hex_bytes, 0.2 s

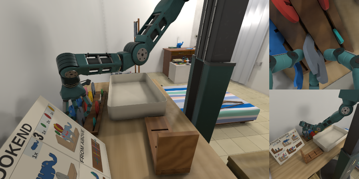R -257 322 446, 0 100 0, 60 0 -80, 38, tips 0 -27 152, 24 14 153, -24 14 153. Base. Camera 404, -1 42 91, 100 2 0

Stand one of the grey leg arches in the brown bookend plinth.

800800800800800800CBC8008258007E57F080181C7F0801800800800
